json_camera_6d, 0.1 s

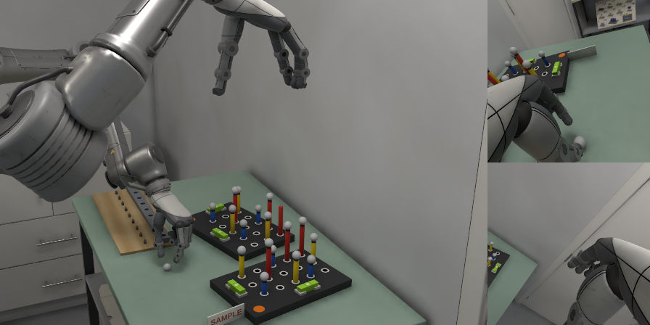R 18 -121 959, 0 93 36, 92 -14 37, 104, tips 9 -10 133, 25 112 135, 7 113 135, -11 113 131. L -179 219 1532, -12 98 17, -85 -19 50, 17, tips 15 -28 134, 17 -74 135, 7 -47 80, -11 -44 71. Base. Camera 792, 0 -93 -36
{"right": {"position": [0.018, -0.121, 0.959], "rotation": [-0.399, -0.327, 0.857, 0.917, -0.141, 0.374], "gripper": 0.104, "thumb": [0.009, -0.010, 0.133], "index": [0.025, 0.112, 0.135], "middle": [0.007, 0.113, 0.135], "ring": [-0.011, 0.113, 0.131]}, "left": {"position": [-0.179, 0.219, 1.532], "rotation": [-0.519, 0.083, -0.851, -0.846, -0.189, 0.498], "gripper": 0.017, "thumb": [0.015, -0.028, 0.134], "index": [0.017, -0.074, 0.135], "middle": [0.007, -0.047, 0.080], "ring": [-0.011, -0.044, 0.071]}, "base": [0.000, 0.000, 0.000]}

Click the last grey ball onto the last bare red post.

{"right": {"position": [0.018, -0.120, 0.959], "rotation": [-0.399, -0.326, 0.857, 0.917, -0.141, 0.373], "gripper": 0.104, "thumb": [0.009, -0.010, 0.133], "index": [0.025, 0.112, 0.135], "middle": [0.007, 0.113, 0.135], "ring": [-0.011, 0.113, 0.131]}, "left": {"position": [-0.178, 0.217, 1.531], "rotation": [-0.531, 0.222, -0.818, -0.846, -0.188, 0.498], "gripper": 0.017, "thumb": [0.015, -0.028, 0.134], "index": [0.016, -0.075, 0.135], "middle": [0.007, -0.047, 0.080], "ring": [-0.011, -0.044, 0.070]}, "base": [0.000, 0.000, 0.000]}
